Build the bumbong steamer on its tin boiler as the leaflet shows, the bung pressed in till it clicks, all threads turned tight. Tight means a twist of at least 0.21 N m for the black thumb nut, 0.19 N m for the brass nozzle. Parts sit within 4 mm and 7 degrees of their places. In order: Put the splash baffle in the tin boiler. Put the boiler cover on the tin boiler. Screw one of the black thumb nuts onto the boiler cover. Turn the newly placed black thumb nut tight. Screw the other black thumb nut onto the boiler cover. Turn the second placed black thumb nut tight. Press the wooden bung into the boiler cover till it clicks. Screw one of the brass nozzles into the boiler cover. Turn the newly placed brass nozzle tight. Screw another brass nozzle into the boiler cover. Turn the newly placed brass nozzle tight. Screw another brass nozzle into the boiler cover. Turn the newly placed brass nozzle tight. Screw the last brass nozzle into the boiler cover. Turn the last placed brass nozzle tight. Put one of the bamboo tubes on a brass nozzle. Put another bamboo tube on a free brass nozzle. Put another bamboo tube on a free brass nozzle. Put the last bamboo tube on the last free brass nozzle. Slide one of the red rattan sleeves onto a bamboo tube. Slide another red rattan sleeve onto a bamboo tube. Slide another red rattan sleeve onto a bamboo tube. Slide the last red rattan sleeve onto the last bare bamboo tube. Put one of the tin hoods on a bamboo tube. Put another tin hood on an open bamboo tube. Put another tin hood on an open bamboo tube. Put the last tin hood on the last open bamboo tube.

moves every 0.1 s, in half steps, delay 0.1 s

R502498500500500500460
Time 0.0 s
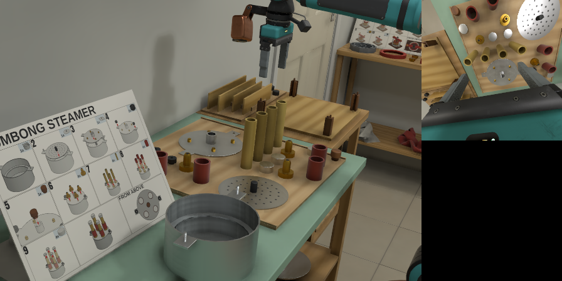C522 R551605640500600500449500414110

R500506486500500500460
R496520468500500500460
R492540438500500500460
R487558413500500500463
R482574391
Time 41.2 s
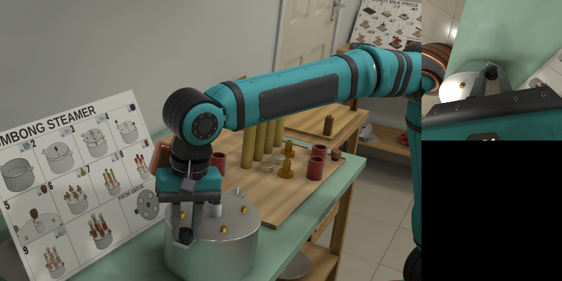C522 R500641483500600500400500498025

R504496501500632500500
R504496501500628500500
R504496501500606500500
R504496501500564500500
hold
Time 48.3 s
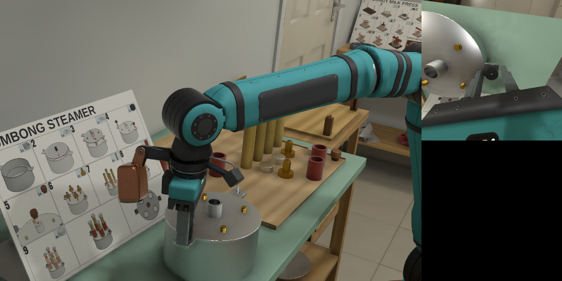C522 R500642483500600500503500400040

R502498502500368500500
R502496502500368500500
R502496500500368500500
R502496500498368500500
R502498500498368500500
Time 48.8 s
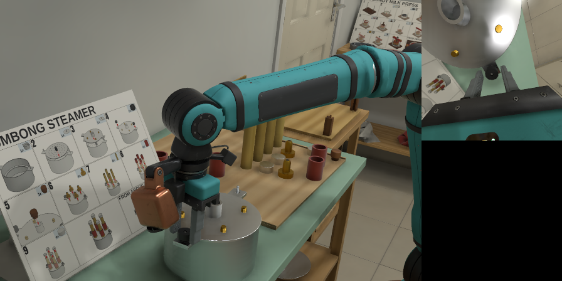C522 R500642483500600500587500450040

R502496502498372500500
R502496502500382500500
R502496502500416500460
R502498500500494500500
R502498500500570500500
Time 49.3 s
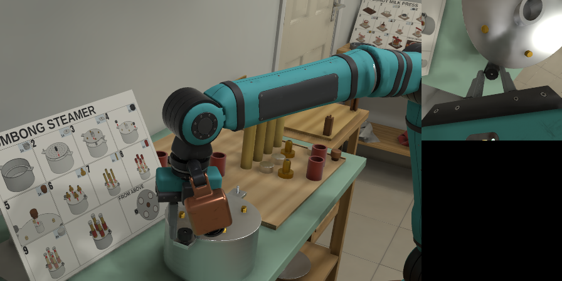C522 R500642483500600500598500521026

R502498500500620500500
R502498500500632500500
R502498500500634500500
R502498502500632500500
R502498502500632500500
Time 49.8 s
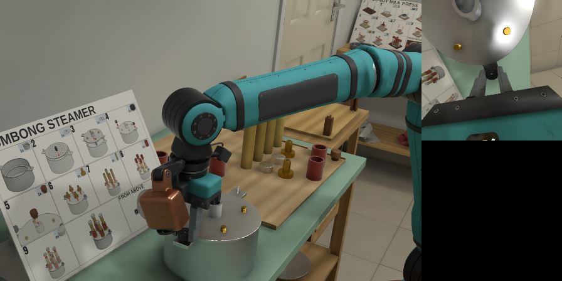C522 R500642483500600500573500432025

R502498502500632500500
R502498500500632500500
R502498500500632500500
R502498500500632500500
R502498500502632500500
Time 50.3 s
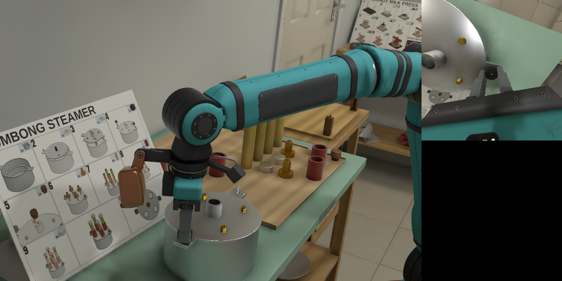C522 R500642483500600500480500402025

R502498502502632500500
R502498502502632500500
R502498502502632500500
R502498502500632500500
R502498500500632500500
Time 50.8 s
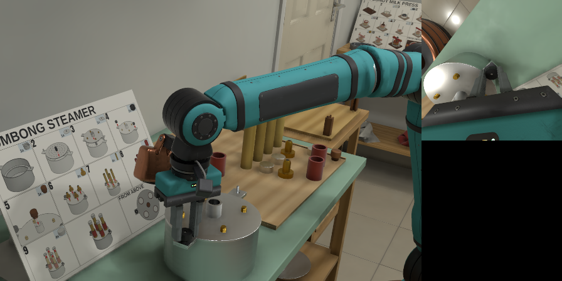C522 R500642483500600500406500465025

R502498500500632500500
R502498500500632498500
R502498500500626498500
R502498500500616500500
R502498502500590500500
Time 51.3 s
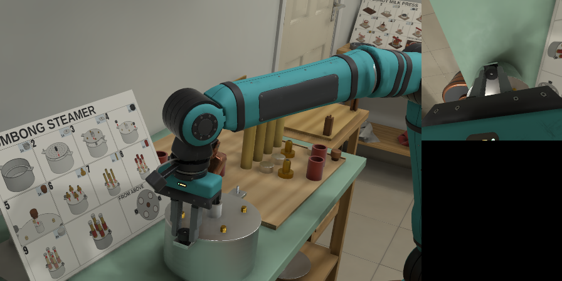C522 R500642483500600500419500559025

R502498502500554500500
hold
hold
hold
R502498500500454500515
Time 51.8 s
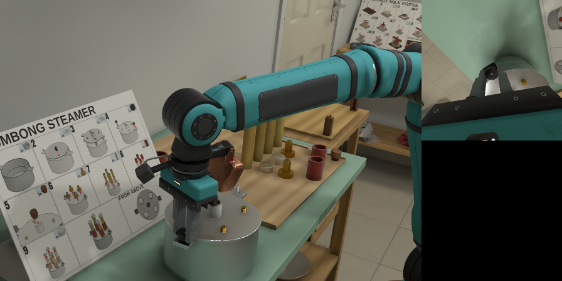C522 R500642483500600500435500576025

R502498500500406500500
R502498500500372500500
R504496501500368500500
R504496501500370500500
R504496501500370500500
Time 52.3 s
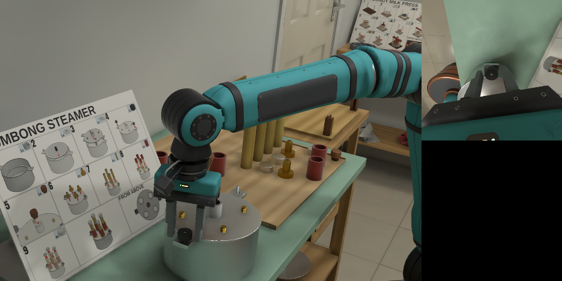C522 R500642483500600500400500503040

R502496500500370500500
R502496500500370500500
R502496500498370502500
R504498501498370502500
R504496501498370500500
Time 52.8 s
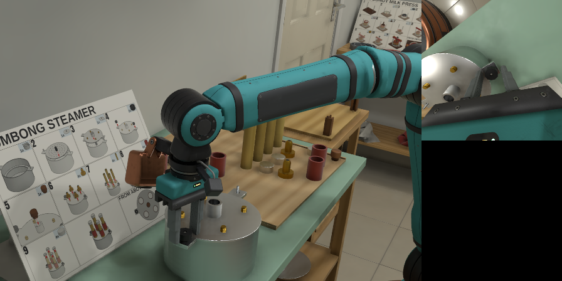C522 R500642483500600500444500417040

R502496502500372500500
R502496500500372500500
R502498502500370500500
R504498501500370500500
R502498502498370500500
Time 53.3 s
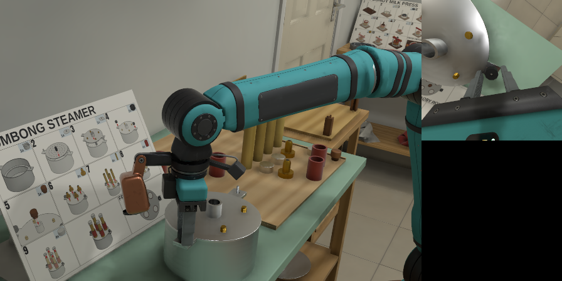C522 R500642483500600501540500408040

R502496500498370500500
R502496500498370500500
R502496500500370500500
R502498500500372500500
R502496502500372500500
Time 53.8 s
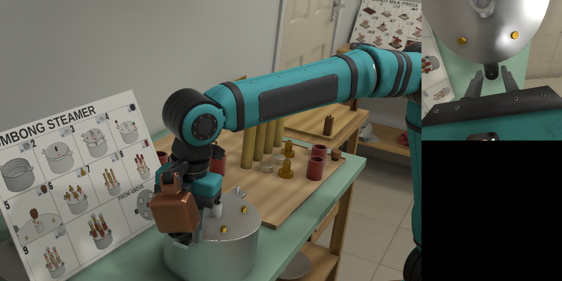C522 R500642483500600500599500484040

R502496502500378500500
R502496502500406500500
R502498500500450500460
R502498500500522500500
R504496500500582500500
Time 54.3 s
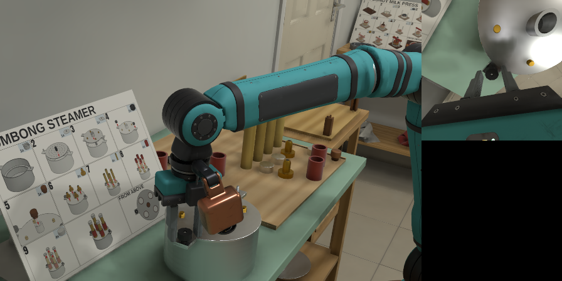C522 R500642483500600500592500540040

R504496501500618500500
R504496501500628500500
R502498502500630500500
R502498502500630500500
R502498502500630500500
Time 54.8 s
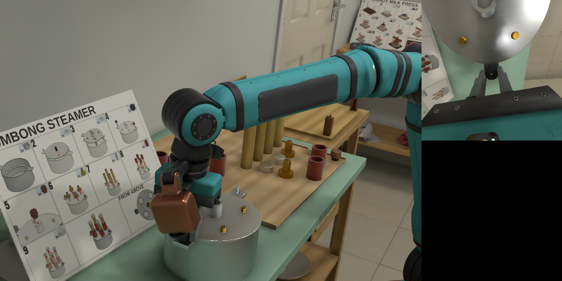C522 R500642483500600500586500448025

R502498502500630500500
R502498502500630500500
R502498502500630500500
R504498501500630500500
R504498500500630500500
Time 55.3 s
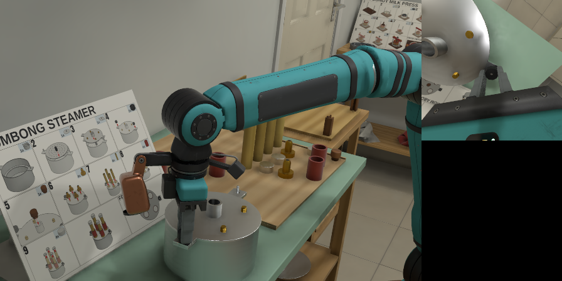C522 R500642483500600500502500400025

R504498500500630500500
R504498500500628500500
R502496502500630500500
R502496502500630500500
R502498502500630500500
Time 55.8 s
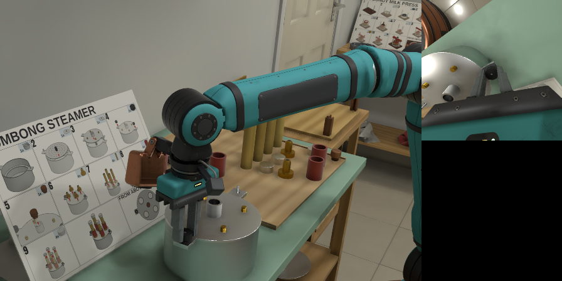C522 R500642483500600500417500444025

R502498500500630500500
R502496500500630500500
R502496500500620500500
R502496500500590500500
R504496500500556500500
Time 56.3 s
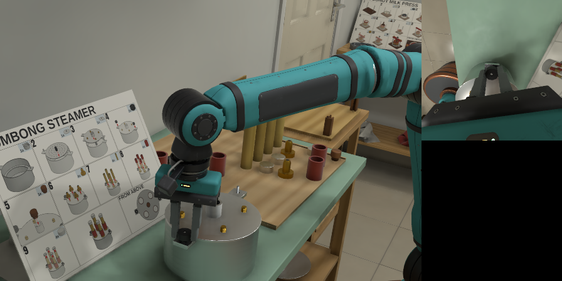C522 R500642483500600500405500530025

R504496501500528500500
hold
hold
hold
R504496501500502500516
hold
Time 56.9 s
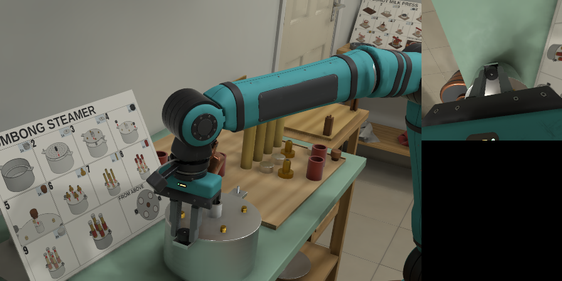C522 R499642483500600500409500541026

hold
hold
R502492500
R504474501
R509456511500494500500
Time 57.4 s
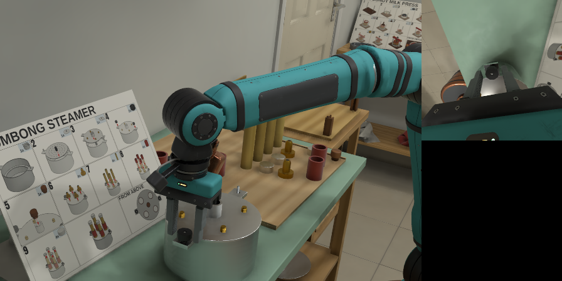C522 R500641483500600500409500542042

R517444536500488500500
R525448571500476500500
R536460610500466500500
R547476637500456500500
R555488650500448500500
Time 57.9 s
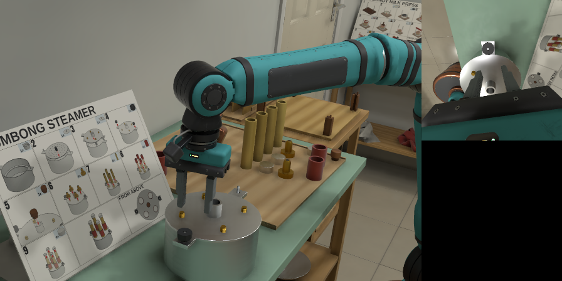C522 R505631500500600500403500523042

R556496654502440500500
R554502657502434500500
R548508659502430500500
R538512660502426500500
R522516662502420502500
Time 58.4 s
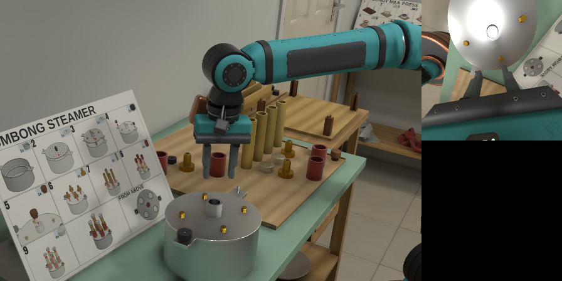C522 R516633535500600500404500474042

R504522661502418502500
R484526659500416502500
R461528656502418500500
R442528652502420500500
R428528648502426500500
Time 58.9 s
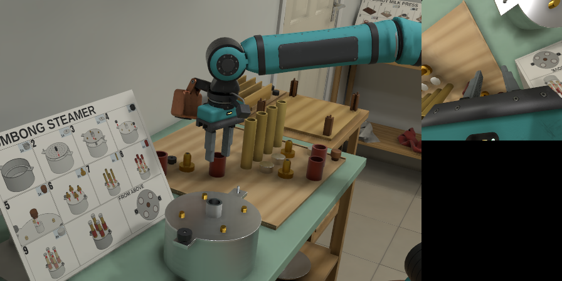C522 R512638569500600500438500422042

R421528643502430502500
R415528640502436502500
R416528635502442502500
R421528629500450500500
R434532615500458500500
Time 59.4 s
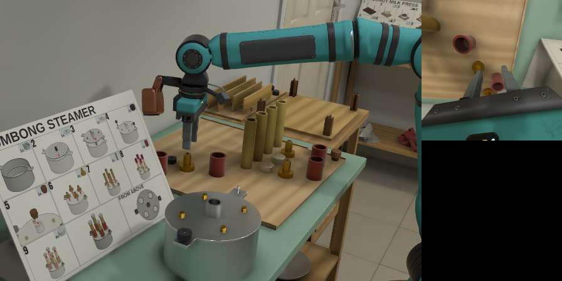C522 R494645600500600500481500402042

R447534593500468502500
R463540571502478502500
R477546545502486502500
R489550526
R497546510
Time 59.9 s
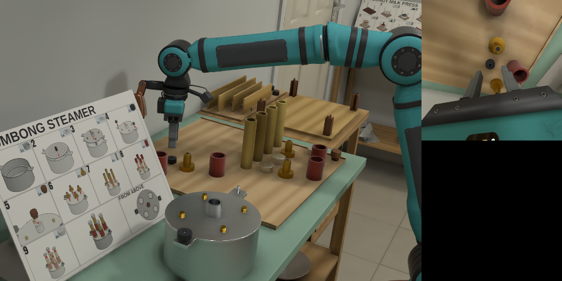C522 R486655615500600500499500400042

R500534504
R502518500
R502506500
hold
hold
R504516500
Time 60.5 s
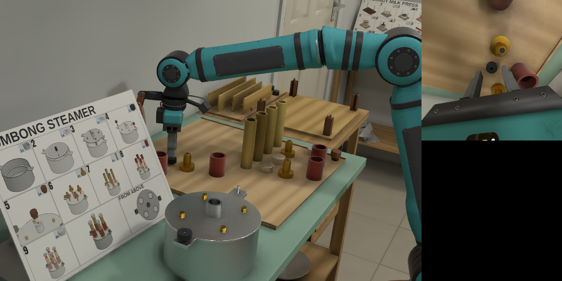C522 R486659615500600500499500400042

R504532500
R504536500
R502522500
R502510502
R502504502500500500460
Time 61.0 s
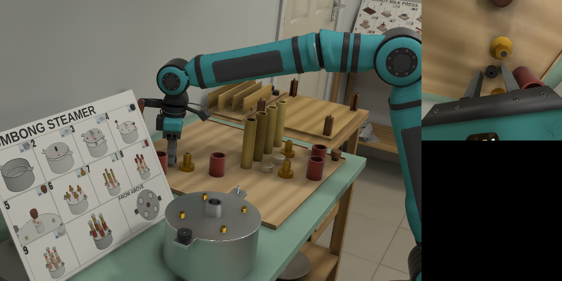C522 R486665615500600500499500400042

R502500502500500500460
R502498500500500500460
hold
hold
R502498500500500500468
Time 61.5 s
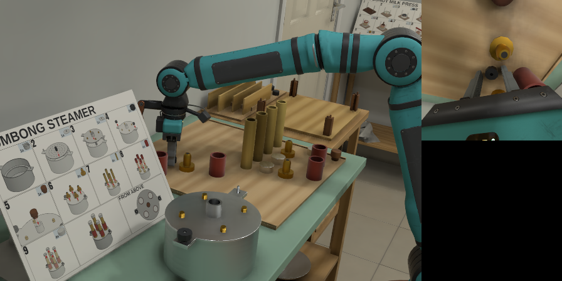C522 R486666615500600500499500400025

hold
hold
R502494502500498500500
R504474500500492500500
R506448497498482500500
R512414484498458502500
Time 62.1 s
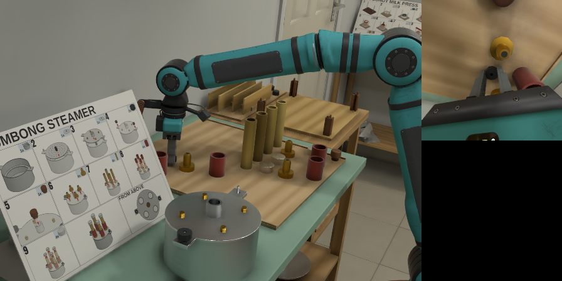C522 R486662614500600500503500400025

R518394469500432500500
R529388444500408500500
R541400422500392500500
R549424409498386500500
R552444403498384500500
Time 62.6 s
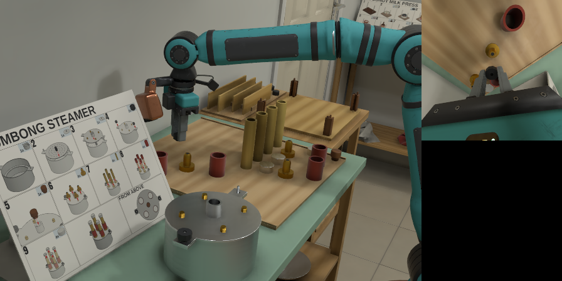C522 R492641602499600500566501424025

R552462403500384498500
R550474403500382498500
R550480403500382498500
R550484403498382498500
R552484403498384500500
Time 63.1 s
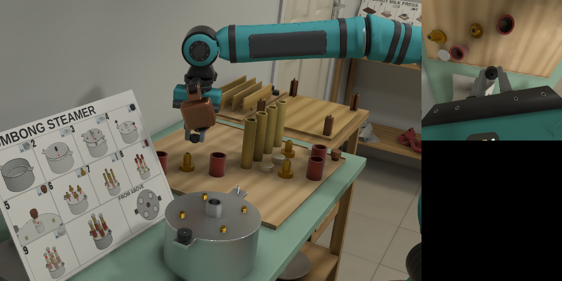C522 R503635580500600500600500505025

R552486403498384500500
R554484401500382500500
R554486397500382498500
R557484390500382498500
R558484386500386498500
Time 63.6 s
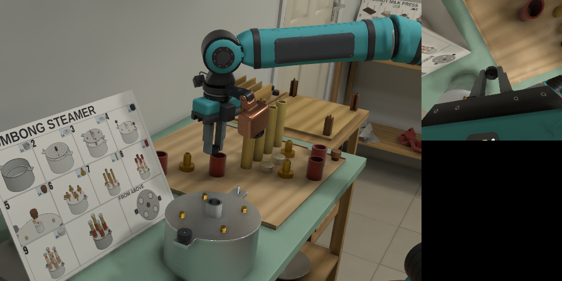C522 R514632557500600500557500582025

R559486390498398500500
R556492396498414500500
R548506413498434498500
R538518433500454498500
R523528459500474498500
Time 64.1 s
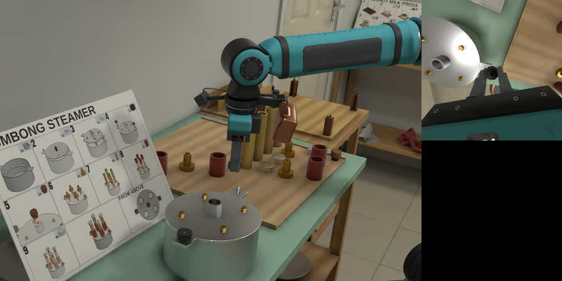C522 R525632536500600500498500600025

R512528480
R505520495
hold
hold
hold
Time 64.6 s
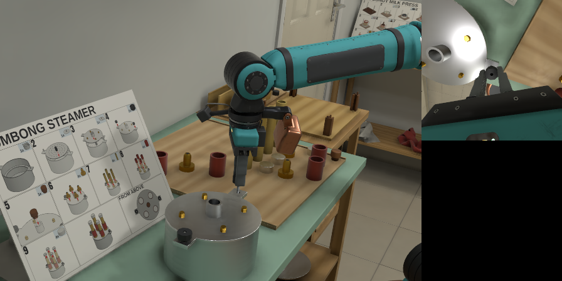C522 R526637533501600500493500600025

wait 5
R504500500500500502500
R504504500
R504508500
R504510500
R502512500
R502514500
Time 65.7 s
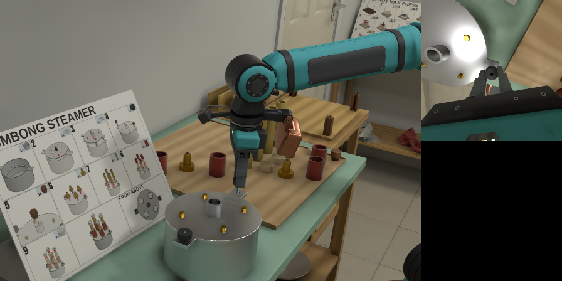C522 R526638533500600500493500600025

R502512500
R502510502498508500500
R504504501498544500500
R504500501500588500500
R504500500500618500500
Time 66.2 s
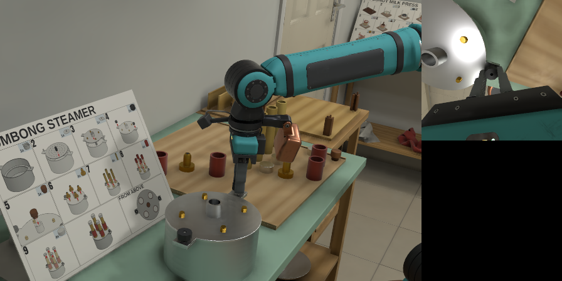C522 R526641533500600500507500600025

R504500500500630500500
R504500500500630500500
R504500500500632500500
R504500501500632500500
R504500501500632500500
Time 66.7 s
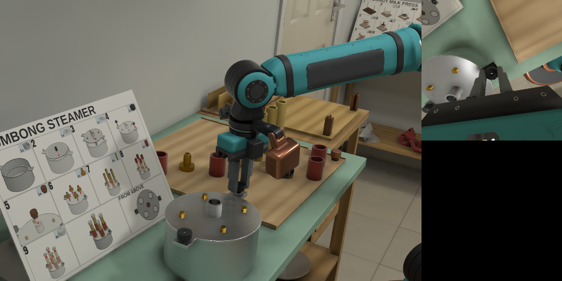C522 R526641533500600500587500550025

R504500501500632500500
R504500500500632500500
R504500500500632500500
R504500500500632500500
R504500501500632500500
